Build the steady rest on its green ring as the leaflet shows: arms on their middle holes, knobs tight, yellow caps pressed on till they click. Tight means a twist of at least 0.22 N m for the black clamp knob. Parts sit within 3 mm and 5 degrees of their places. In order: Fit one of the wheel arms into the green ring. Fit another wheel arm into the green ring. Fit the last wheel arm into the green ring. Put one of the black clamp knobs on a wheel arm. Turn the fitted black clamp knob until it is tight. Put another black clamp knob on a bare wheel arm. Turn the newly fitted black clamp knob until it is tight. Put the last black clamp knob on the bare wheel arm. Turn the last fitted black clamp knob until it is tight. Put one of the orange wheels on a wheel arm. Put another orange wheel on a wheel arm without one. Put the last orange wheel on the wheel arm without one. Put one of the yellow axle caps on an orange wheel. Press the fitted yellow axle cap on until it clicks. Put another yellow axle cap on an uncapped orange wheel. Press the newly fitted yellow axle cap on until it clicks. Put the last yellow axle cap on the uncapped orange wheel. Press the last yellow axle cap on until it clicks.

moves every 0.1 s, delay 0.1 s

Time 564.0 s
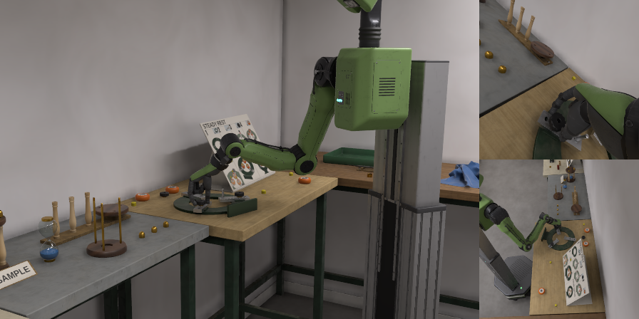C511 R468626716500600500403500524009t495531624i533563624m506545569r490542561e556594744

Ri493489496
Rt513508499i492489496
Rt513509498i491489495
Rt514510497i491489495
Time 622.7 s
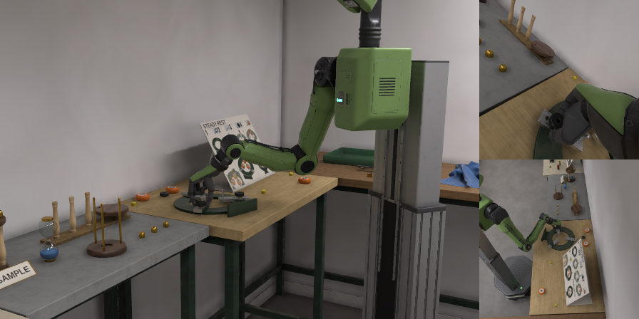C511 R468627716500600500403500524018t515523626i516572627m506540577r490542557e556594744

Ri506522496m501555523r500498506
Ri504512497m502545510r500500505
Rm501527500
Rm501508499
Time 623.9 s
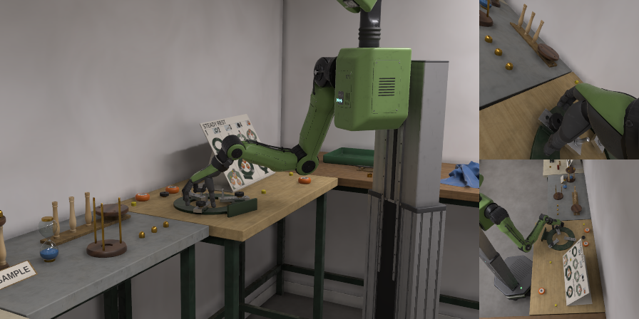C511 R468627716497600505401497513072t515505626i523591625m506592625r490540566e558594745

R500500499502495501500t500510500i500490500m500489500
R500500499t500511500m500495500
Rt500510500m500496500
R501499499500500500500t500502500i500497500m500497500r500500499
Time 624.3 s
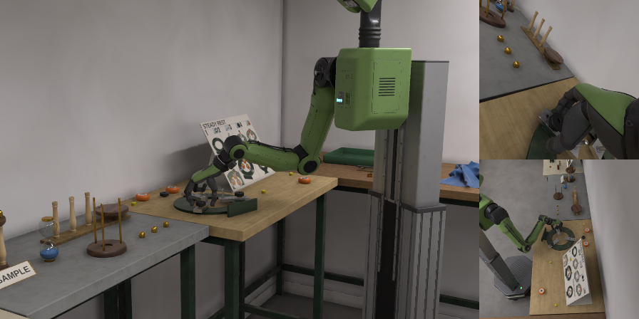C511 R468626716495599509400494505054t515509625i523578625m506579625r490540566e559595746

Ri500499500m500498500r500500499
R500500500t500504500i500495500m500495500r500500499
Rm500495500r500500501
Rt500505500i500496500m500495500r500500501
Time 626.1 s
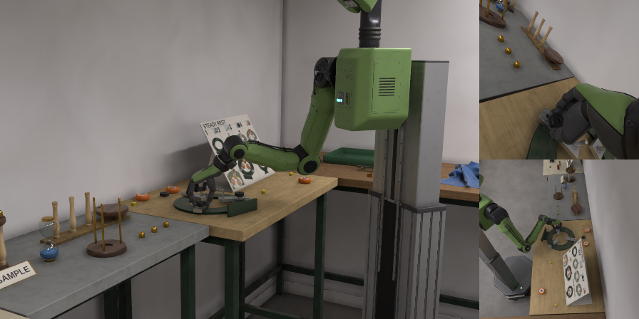C511 R468626716495600509400495505026t515528624i525568625m506568625r490540561e559595746

R500500500500501500500r500501497
R500500500498504499500
R500499500496508498500
R500500500495510498500r500501498
R500500501495511497500t506533486i496482494m499483493
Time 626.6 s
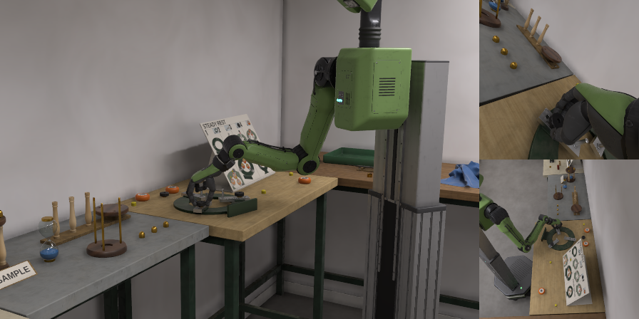C511 R468626716497600506401496511025t514527624i525568625m507568625r490541558e558594745

R500499501495512497500t507535486
R500500501495512497500t508535486r500501499
R501500502495512497500
R501500502496512497500t510535485
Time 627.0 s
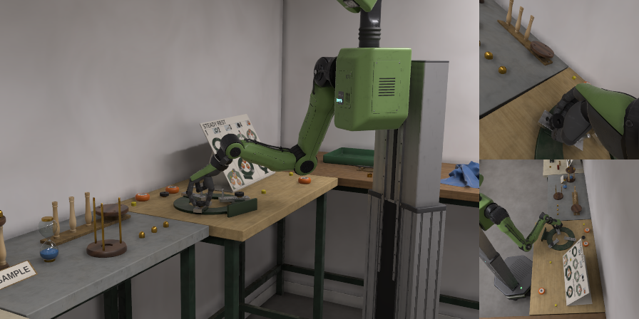C511 R468626715501600498404501527025t511527624i524567625m506568625r490542556e556594744

R501500502497510497500
R501500502498508498500t513535485
hold
R502499501500502499500
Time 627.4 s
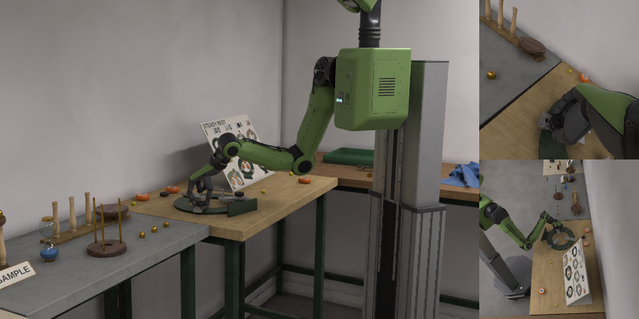C511 R468626716503600492408506540025t510527624i524567625m506568625r490543556e554594743

hold
hold
Rt514535485i497482494
hold
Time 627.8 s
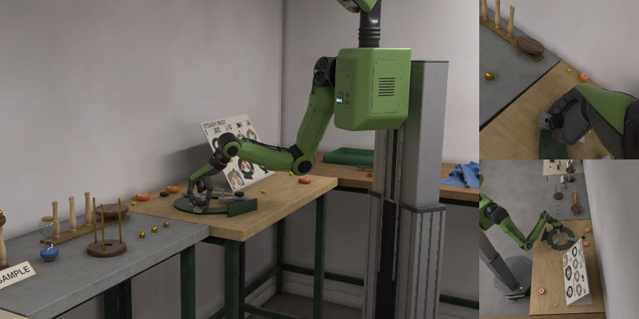C511 R468626716503600492409506541025t511527624i524567625m506568625r490543556e554594743

hold
Rt509524492i498488496m499489496
Rt501506499i499497499m500497499
Rt499499500i500501500m500501500
Rt499498500i499502500m500502500
Rt500497500i499503500m500503500
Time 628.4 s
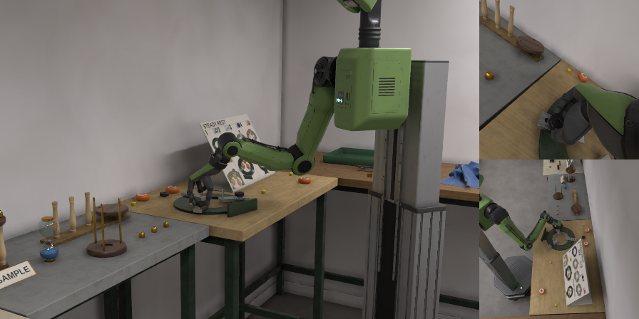C511 R468626716503600492409506541028t511526624i525568625m506569625r490543556e554594743

Rt501494500i499504500m500505500r500500501
R500500500t502491500i499509500m500509500r500499505
Rt503493500m500506500r500497506
Rt502497500i500503500m500501500r500497507
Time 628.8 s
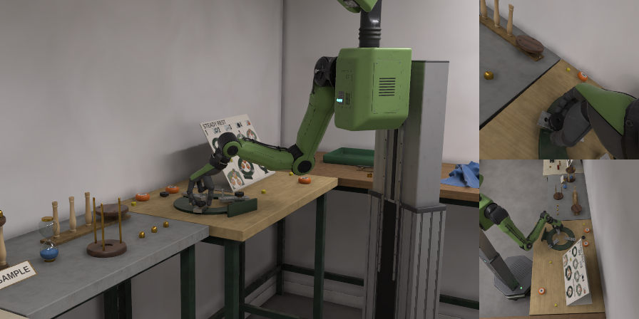C511 R468626716504600492409507541039t512520624i524574625m506575625r490543557e554594743

Ri500499500r500499505
Rt501500500r500500504
hold
Rt501500500
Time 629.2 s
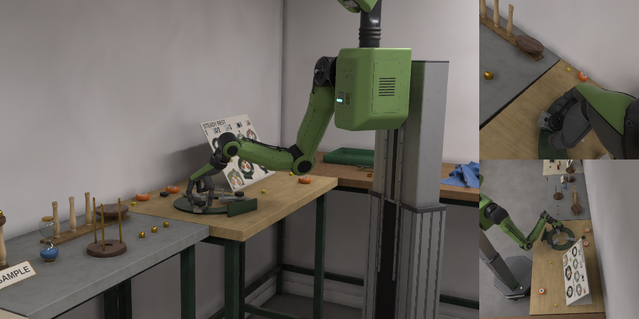C511 R468626716504600492409507541044t514517624i524577625m506576625r490540565e554594743

hold
hold
R500490500500502500500
R500481500500504500500
R500478500500504500500
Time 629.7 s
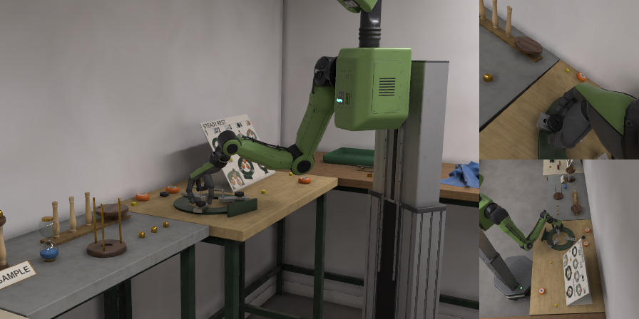C511 R468623716503600491410507543044t515517624i524577625m506576625r490540566e553594743

R500480499500503500500
R500487499500502500500
hold
hold
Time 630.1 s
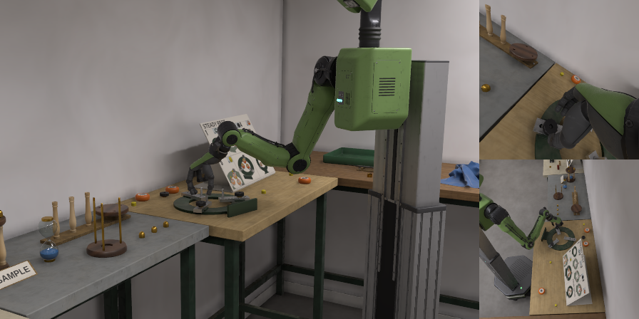C511 R468617716503600491412507547044t515517624i524577625m506576625r490540566e550593743

hold
Rt500499500i500501500
Rt500493501i499508501m499491497
Rt500483501i496519501m499475480
Rt500476499i495524499m499469459
Rt500477498i494520498m500479460
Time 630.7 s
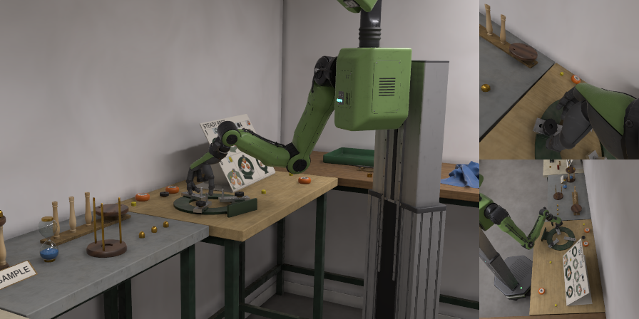C511 R468617716503600491412507547052t515506626i521590627m506558614r490540566e550593743

Ri496511497m501492471
Ri496504499m501500488
Ri498501499m501499494
hold
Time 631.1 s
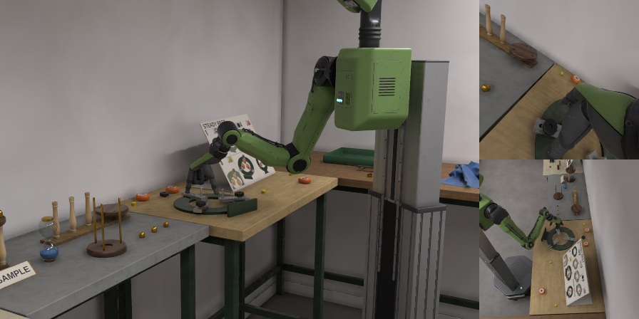C511 R468617716503600491412507547071t515488623i516604624m506544577r490540566e550593743

hold
Ri500501500m500500499
R499500502502497501500t500513502i500485502
R497500505505491502500t500517502i500481502
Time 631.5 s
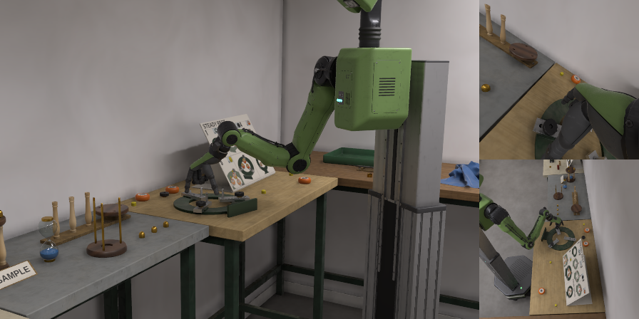C511 R468617716503600491412507546072t515488623i515606624m507543575r490540566e550593743

R492500513506493502500t500515501i500484501
R483500526505503502500t500510500i500489500
R476500537503513501500t500509500i500495500
R472499543501520501500t500505500i500495500
